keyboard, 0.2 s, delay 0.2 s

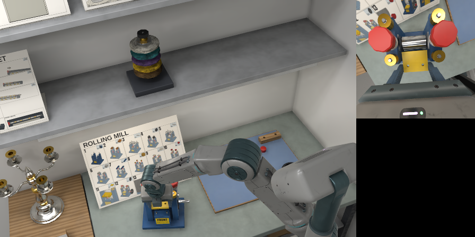R -150 1261 887, 0 98 20, 100 -1 1, 65. Base. Camera 1417, -4 68 73, 100 6 0

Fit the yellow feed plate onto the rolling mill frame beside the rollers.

> a1 f8 x10
